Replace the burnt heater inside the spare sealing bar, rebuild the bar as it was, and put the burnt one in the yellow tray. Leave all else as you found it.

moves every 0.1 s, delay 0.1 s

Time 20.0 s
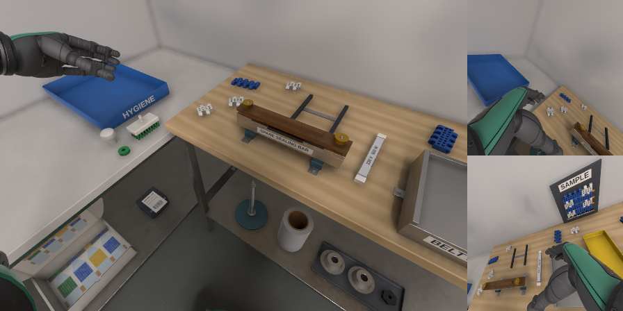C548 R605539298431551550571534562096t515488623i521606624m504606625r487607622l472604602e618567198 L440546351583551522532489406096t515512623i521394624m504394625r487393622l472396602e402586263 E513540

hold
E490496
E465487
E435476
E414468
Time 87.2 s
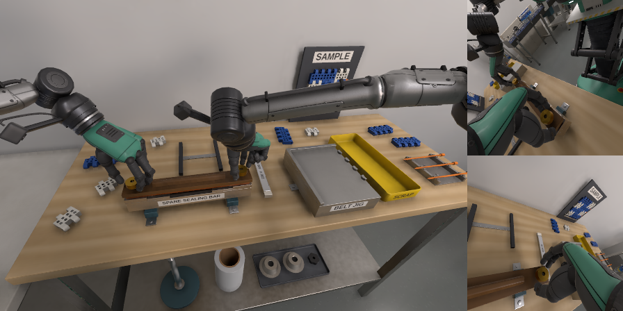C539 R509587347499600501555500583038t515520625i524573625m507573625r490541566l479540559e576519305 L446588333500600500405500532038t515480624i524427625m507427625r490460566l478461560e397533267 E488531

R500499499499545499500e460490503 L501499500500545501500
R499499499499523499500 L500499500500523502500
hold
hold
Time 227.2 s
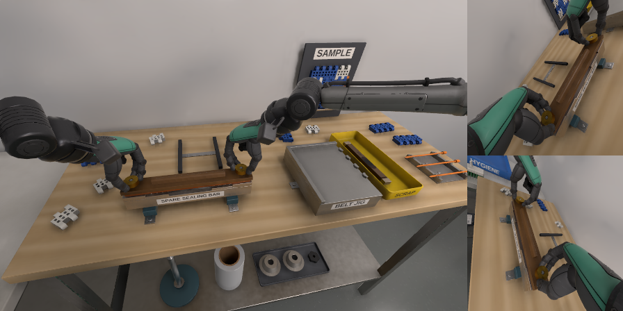C539 R509586346500600499421501561021t514529624i524565625m506564625r490541558l479540552e600519291 L447588332499600500462500407021t516473624i524436625m506437626r490459559l479460553e384521246 E488531

R500500498500540499500 L498500499499539499500
R499500499501543499500 L498500499499542500500
R499499499501546499500i498489497r500501499l500501499e469487514 L498500499499545500500m500513495r499499499l500499499
R499500499500550499500 L497500499499550500500
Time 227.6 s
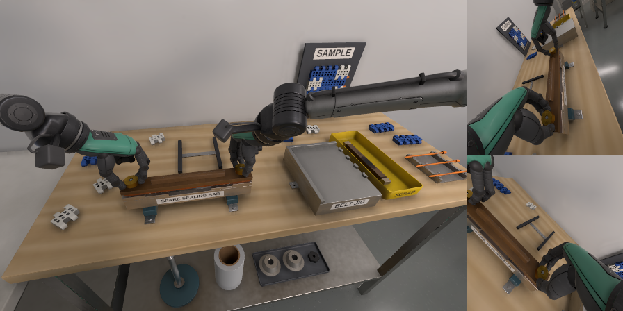C539 R509586346499600499460501592020t515529624i524566625m506564625r490541557l478541552e594513294 L447588333499600501422500437021t516473624i524436625m506437626r491459557l479459551e384527249 E488531

R499500500500554499500e454490518 L497500499498554500500
R499499500500556498500 L498500499498556500500
R499499501500557498500e448499516 L498500499499556501500e538505542
R499499501500557498500 L498500499499557501500
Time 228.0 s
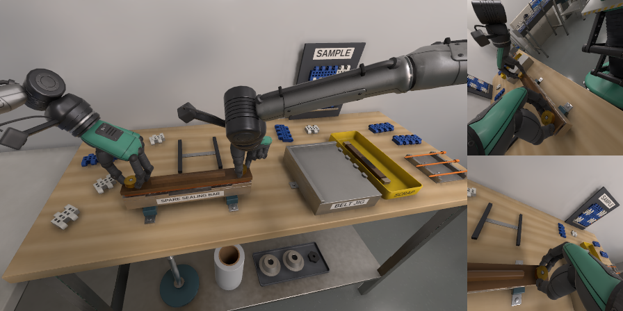C539 R509586346498600500541501591021t515529624i523565625m506563625r490542556l478542551e577509301 L447588333500600501401499516021t515473624i524436625m507437626r490458556l478458551e393532263 E488531

R499499501500557498500 L497500500499556501500
R499499501500541499500e469509507 L498499500498540501500e534499524
R499499501500519499500 L498499500498518501500
hold
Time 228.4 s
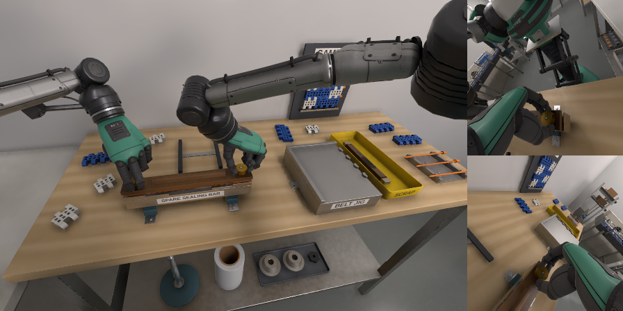C539 R509586345499600500592501540021t514528624i523565625m506563625r490542556l478542551e560512305 L447588332501600501437500578021t515473624i524437625m507437626r490458556l478458551e409533276 E488531

Rt506518495r500501500
L499500500500500500500
hold
hold
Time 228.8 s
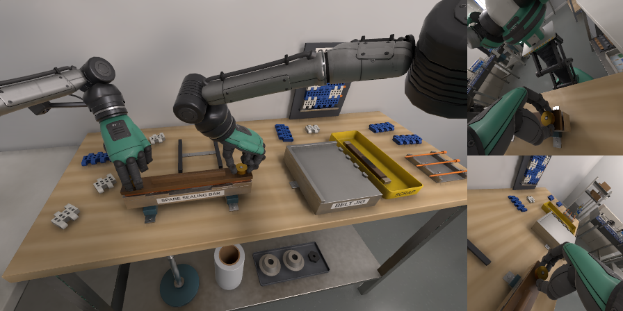C539 R509586345499600500593501536021t514528624i523565625m506563625r490542556l478542551e559512305 L447587332501600501441500581021t515474624i524437625m507437626r490458556l478458551e410533277 E488531

hold
hold
R500499502t503509498i499495498m500498499 L498499501499499501500t500492498i499504499m499507497
Rt500501500i500499500m500499500 L498499501499499502500t500499500i500501500m500501500
Rt500499500i500501500m500501500 Lt500501500i500499500m500499500
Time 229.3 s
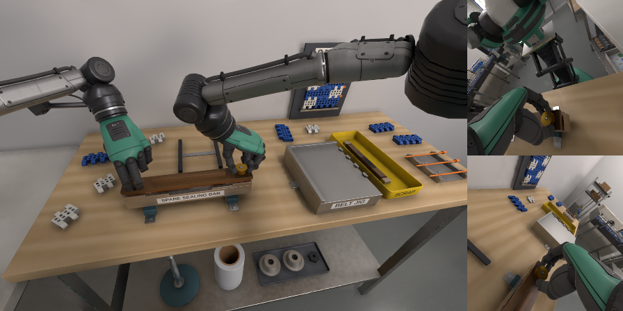C539 R509586345499600500593501536021t515528624i523565625m506563625r490543556l478542551e559512305 L447587332501600501441500581022t515474624i524437625m507437626r490458556l478458551e410533277 E488531

Rt500499500i500502500m500502500 Lt500502500i500499500m500499500
Rt501499500i500502500m500503500 Lt500502500i500498500m500498500
R500500501500497500500t501498500i500503500m500503500 L498500500499496500500t500503500i500498500m500498500
R501500500500480500500t501494499i500507500m500507500r500499502l500498503 L498500500499478500500t500507500i499491499m500490499r500500503l500501503
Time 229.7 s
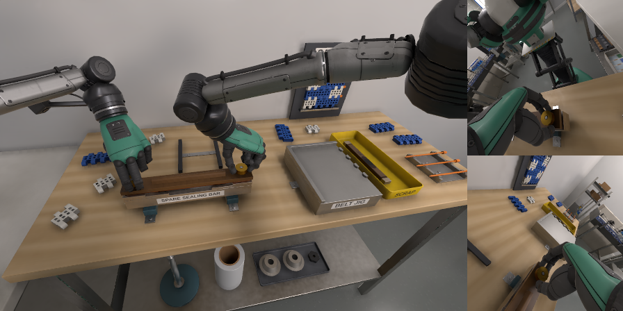C539 R509586346499600500593501536026t514525625i523567625m506565625r490543556l478542551e559512305 L447587333500600501441499581027t515476624i525434626m507434626r490458556l478458551e410533277 E488531

R501500500500462500500t501493499i500506500m500507500r500498506l500499503 L499500500500458500500t500504500m500490498r500501504e467500477
R500499499500453500500t501495500r500499505l501498506 L499500499500447500500t500502500i499495500m500491499r501503505l501502506
R500499498500452501500t500499500r500499503l500500504e538492489 L500499499500445499500m500495499r500501506l500501504e459496462
R501499499500452501500r500500502l500500503 L500499499500445498500m500501500l500500502
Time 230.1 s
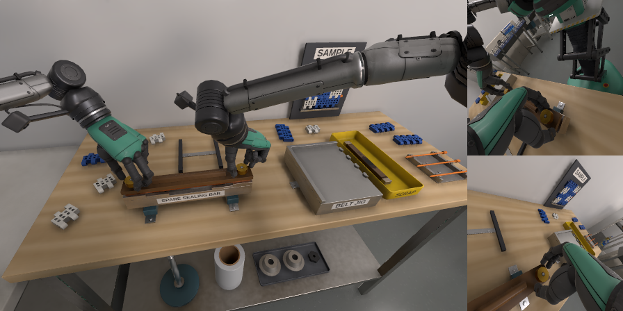C539 R509586346499600500561501579039t515519624i523573626m506573625r490541561l478540555e569510303 L446588333499600501406499534041t514480624i524427625m507423625r490460561l478460555e399533269 E488531

R501500500500451501500r500500502l500500502 L500500499500445498500m500503500r500499503l500500502e468491460
R500500500500451501500r500500502 L500500499500444499500m500504501r500500502
R500499500500452501500r500500502e539508484 L501500500500446499500e482481470
R501499500500457501500r500500502l501500501 L501499500501452498500r500500501l501500502
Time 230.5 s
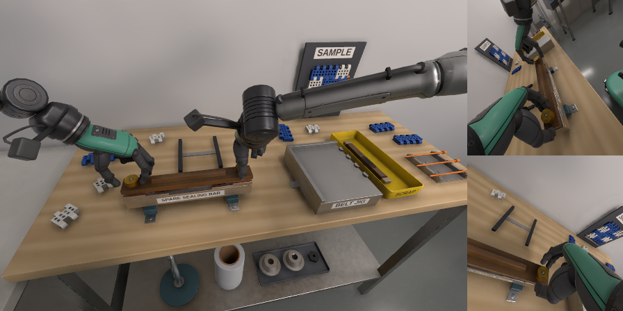C540 R509586346499600499495501600039t515520624i523574626m506573625r490541563l478540558e587510297 L446587332499600500410499456039t515480624i523427625m507426625r490460565l478461558e386529253 E488531

R501500500500463501500 L501499499501458499500i500499500
R500501500500465501500r500499502l500499501e518509491 L501500499500461499500
R500500501500465501500l500499501 L500500500500461499500e501493499
R500499501500465501500 L500500500500460499500e500506505
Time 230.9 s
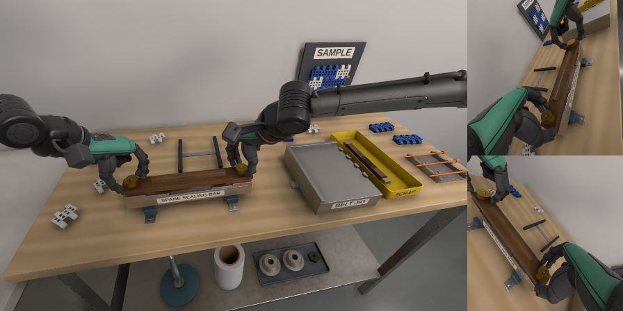C539 R509586345500600499448501585039t515520624i523574626m506573625r490541565l479540559e597514292 L446587332499600500446500416039t515480624i523427626m507427625r490460566l479460559e383521246 E488531

R500499501500463500500e507522502 L500499500500458500500
R499500501500461500500 L500499501500456500500
R500500501500459501500e499537509 L500499502500454500500
R501500500500455501500 L500501501499450500500
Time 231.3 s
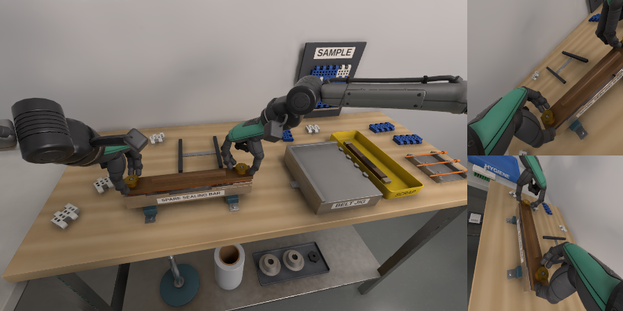C539 R509586346501600499409501541039t515520624i523574626m506573625r490540566l479539560e600521292 L446587332500600500511500401039t515480624i524427625m507427625r490460566l479460559e386521250 E488531

R501500500500452501500 L501500501500446500500
R499500500501451501500 L501500500500445500500
R499500500501451501500 L500500500499445500500e538497536
R499499500500451500500e459505521 L500500500499445500500
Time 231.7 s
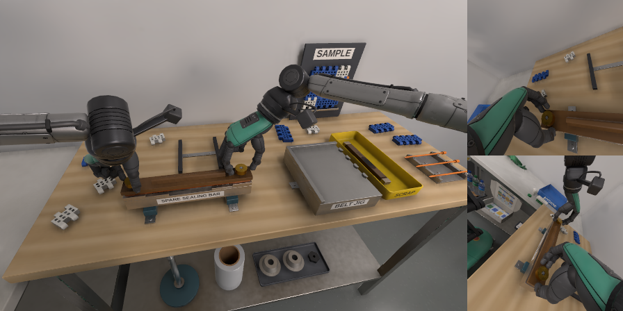C539 R509586346501600499404500474039t515520624i523574626m506573625r490540566l479539560e594533299 L446588333501600501577500436039t515480624i523427625m507427625r490460566l479460559e397520264 E488531

R499500500500451500500 L501500500499445500500e539501529
R499499500501451500500 L501500499498445500500e541493524
R499500500501455499500e455497512 L500500499499450500500e538487517
R500500500500472499500 L501498500500470500500
